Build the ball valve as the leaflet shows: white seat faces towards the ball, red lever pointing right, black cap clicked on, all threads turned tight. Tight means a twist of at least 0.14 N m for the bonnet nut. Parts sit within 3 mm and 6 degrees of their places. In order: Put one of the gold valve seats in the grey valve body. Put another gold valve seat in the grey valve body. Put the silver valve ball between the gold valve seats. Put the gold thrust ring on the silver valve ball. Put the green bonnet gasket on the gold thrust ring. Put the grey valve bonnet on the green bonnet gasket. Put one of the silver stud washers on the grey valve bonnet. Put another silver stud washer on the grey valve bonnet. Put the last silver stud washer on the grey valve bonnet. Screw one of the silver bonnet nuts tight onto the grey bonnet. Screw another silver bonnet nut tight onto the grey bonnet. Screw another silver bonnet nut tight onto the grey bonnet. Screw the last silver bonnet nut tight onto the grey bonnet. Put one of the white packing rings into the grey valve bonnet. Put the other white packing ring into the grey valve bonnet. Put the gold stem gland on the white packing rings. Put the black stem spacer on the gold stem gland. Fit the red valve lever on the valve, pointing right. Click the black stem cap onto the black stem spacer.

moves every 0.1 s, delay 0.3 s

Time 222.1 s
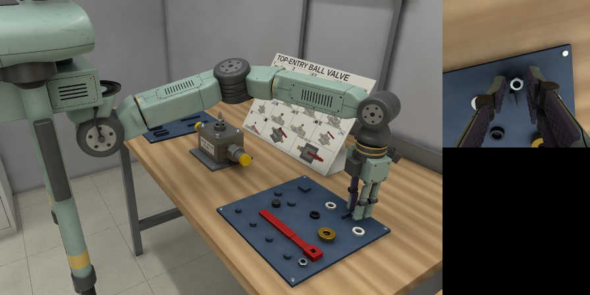C527 R584632417499600500531500405026e511570471

R500500500500500500487
hold
hold
hold
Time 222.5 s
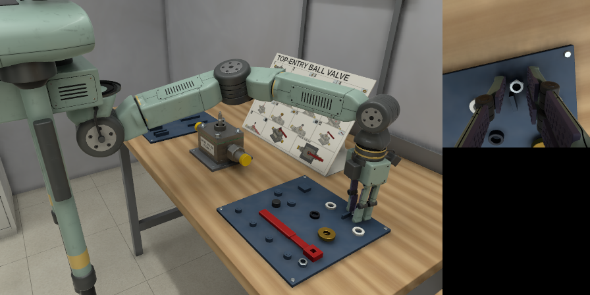C527 R584633417500600500531500405026e511571471

hold
hold
hold
hold
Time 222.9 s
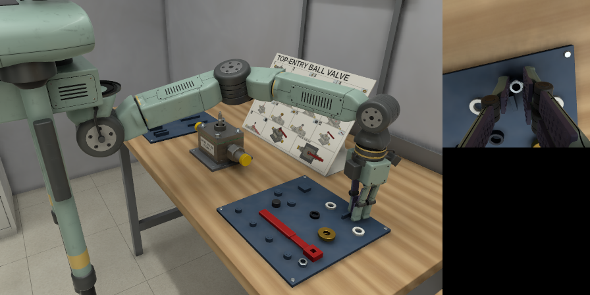C527 R584633417500600500531500405016e512571471

R499491501500499500500
R497482503500497500500
R491475510500492500500
R484473519500486500500
R474473530500480500500e479482536
R465476539500475501500e474488547
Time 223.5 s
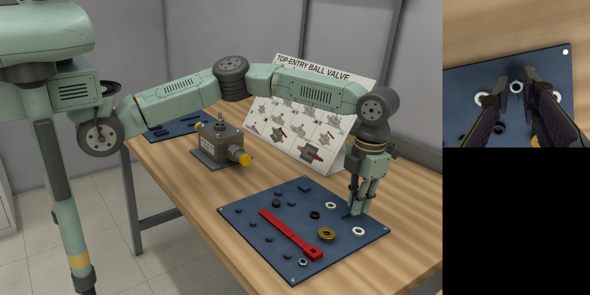C527 R583628418500600500535500406016e511569472

R461479544500473501500e471497551
R460482545500473501500e467497549
R459485546500473502500e461492545
R459485546500473502500e461498543
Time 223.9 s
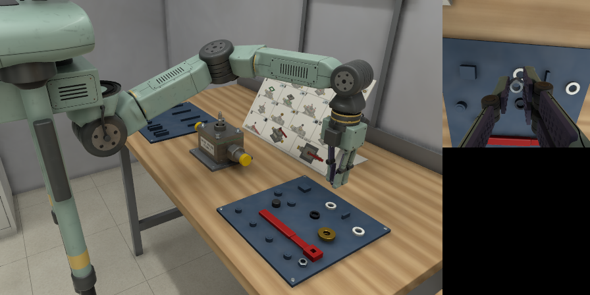C527 R571617432501600500563499422016e502562487

R460486545500473501500e459501540
R460487545500473501500e454495535
R459488546500474501500
R458489547500473501500
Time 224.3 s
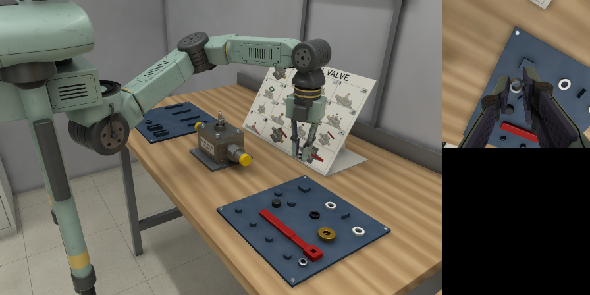C527 R553610452501600500588499453016e486560507

R459490547500472502500
R459491546500472502500e448502521
R460495545500472501500e451513521
R463499542500474501500e452511516
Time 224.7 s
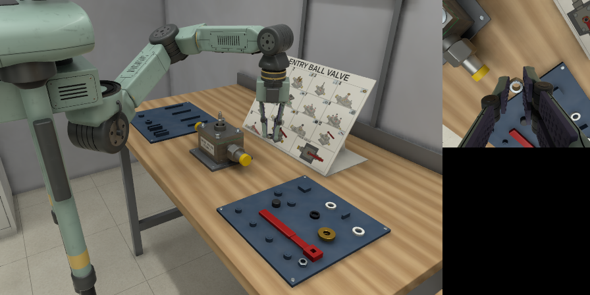C527 R535605472501600500600499492016e463556521

R474504531500480501500
R484508518500486501500
R494510508500493500500
R498510503500497500500
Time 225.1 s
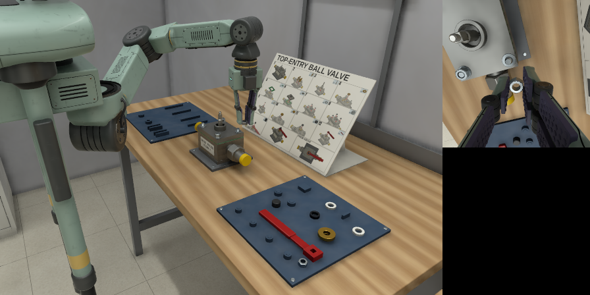C527 R518603490500600500595500531016e441559529

R500506501
R500502500
hold
hold
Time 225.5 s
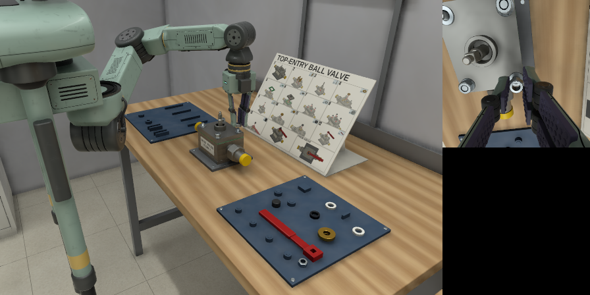C527 R516607493500600500592500540016e435560530

R500501499
R500503499500499500500
R500505499
R500505500
R500503500
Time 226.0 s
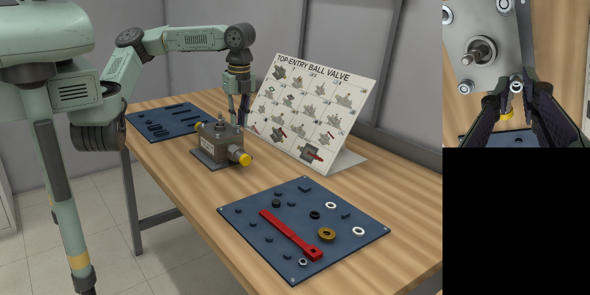C527 R516608493500600500592500540016e435560531

hold
hold
R500501500500524500500
R501501500500549500500
R501501500500559500500e508519506
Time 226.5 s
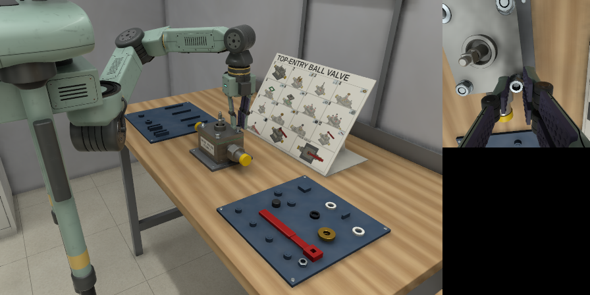C527 R516609493500600500591500540016e435560531

R501501500500559500500e505510503
R501501499500558500500e502504501
R501501499500559500500e501501500
R500501499500558500500e501501500
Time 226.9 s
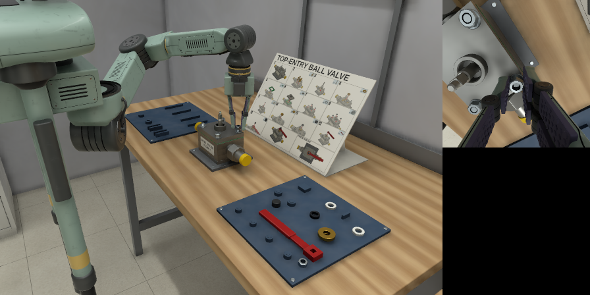C527 R516609493500600500599500485016e437566533

R500501499500558500500e501503501
R500501499500557500500e499499500
R500501499500558500500e501501500
R500501499500557500500e501501500
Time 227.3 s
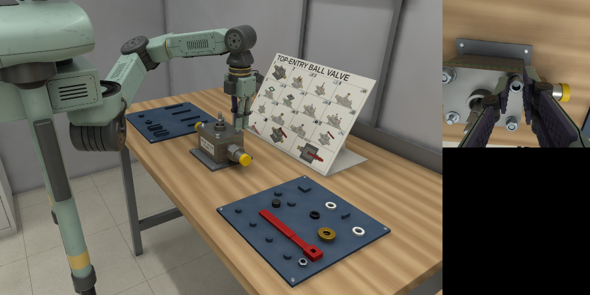C527 R516609493500600500551500414016e438567533

R500501499500559500500e501501500
R499501499500558500500e499497499
R499501499500557500500e501504501
R499501500500558500500e500500500
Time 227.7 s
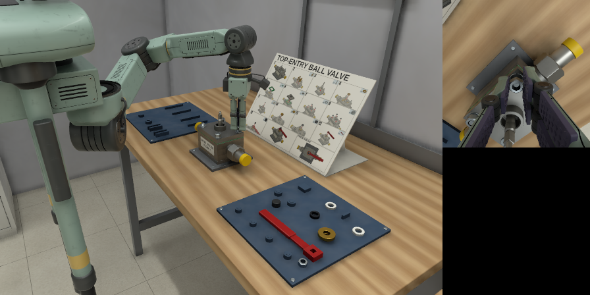C527 R517609492500600500468500405016e438567533

R499501500500559500500e499500500
R499501500501558500500e499498499
R499501500501558500500e501502500
R499501500500557501500e500501501
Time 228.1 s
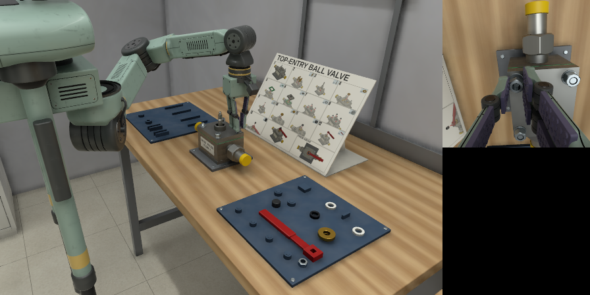C527 R516609492500600500407500464016e438567533

R499501501500559501500e499498500
R499501501500557500500e499501500
R499501501500558500500e499501500
R500501501500558500500e501504501
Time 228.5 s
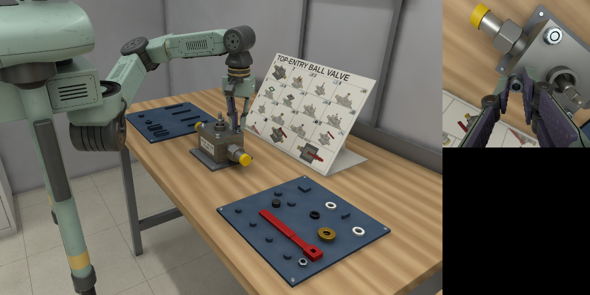C527 R516609492500600500413500549016e438567533

R500501501500554500500
R500501501500534500500
R500501500500511500500
hold
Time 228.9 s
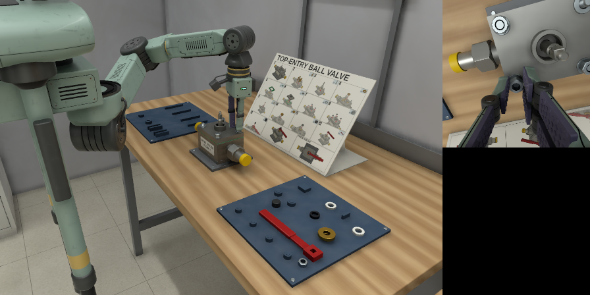C527 R515609492500600500481500598016e437568533

hold
R500501500500500500509
hold
hold
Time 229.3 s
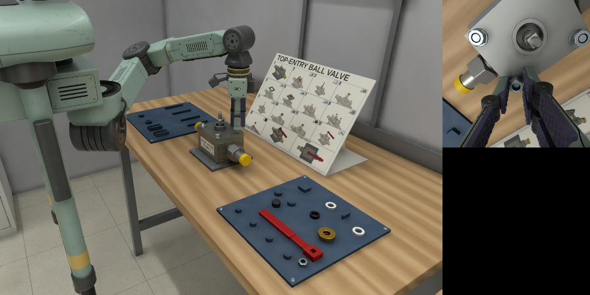C527 R515609492500600500511500599016e438571534

hold
R500500500500487500500
R500500499500466500500e495482495
R500499499500451500500
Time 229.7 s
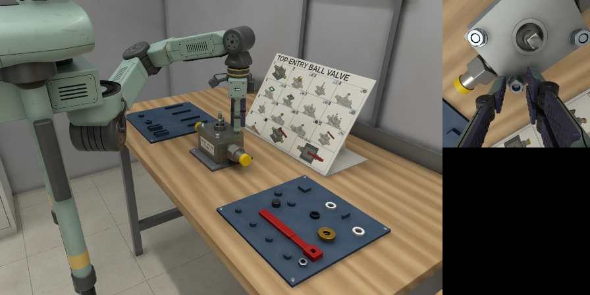C527 R515610492500600500511500599025e438571534

R500499499500446500500
R501500499500445500500
R501500499500446500500e497488496
R501500500500446500500e497493498
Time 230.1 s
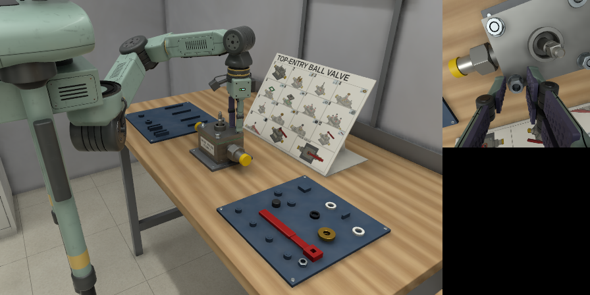C527 R515609492500600500468500595025e436565532

R501500500500445500500e501498499
R501500500500445500500e500498499
R501500500500445499500e501503501
R501500501500445499500e500504502
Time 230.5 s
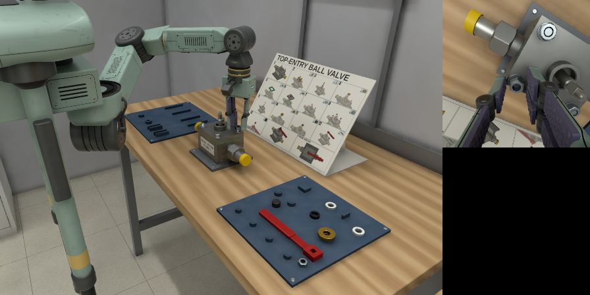C527 R516610492500600500409500541025e435559530

R501500500500445500500e501502501
R501500500500445500500e500498499
R500500501500445500500e499497499
R500500501500445500500e500502501
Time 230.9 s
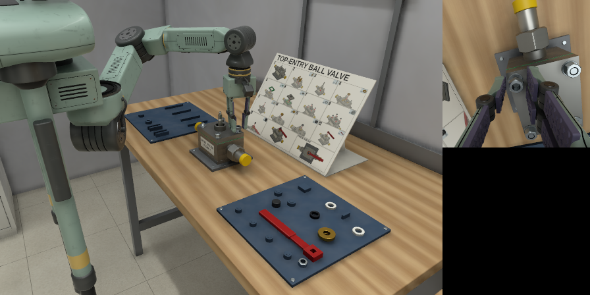C527 R516609492500600500408500461025e435559530

R500500501500446500500e499499500
R500500501500446500500e499500500
R500499501500445499500e499498499
R500500501500445499500e500503501
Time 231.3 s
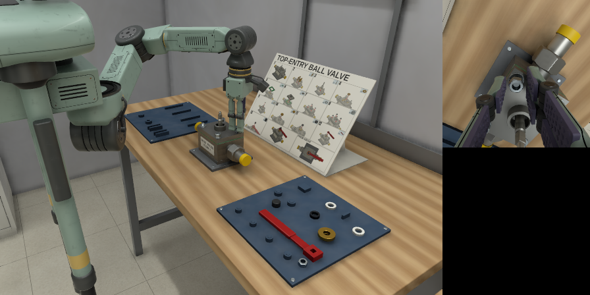C527 R516609492500600500466500406025e435559530

R500500501500446500500e500502501
R500500500500445500500e500502501
R499500500500445500500e499499500
R499500500500445500500e498497499
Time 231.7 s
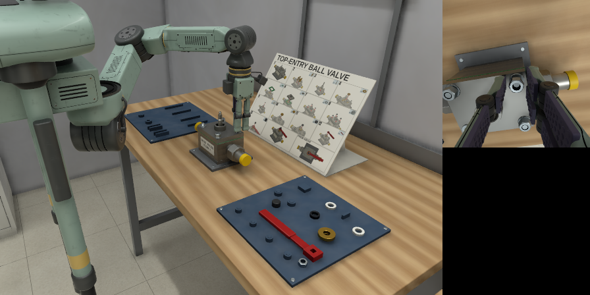C527 R516609493500600500545500411025e435559530

R499500501500446500500e500502501
R499500500500449500500e499500500
R499500500500455500500e497494498
R499500500500469500489e498497499
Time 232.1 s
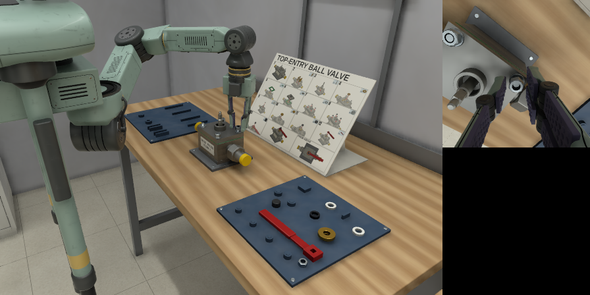C527 R516609493500600500597500474025e434558530

R500500500500485500500
hold
hold
hold
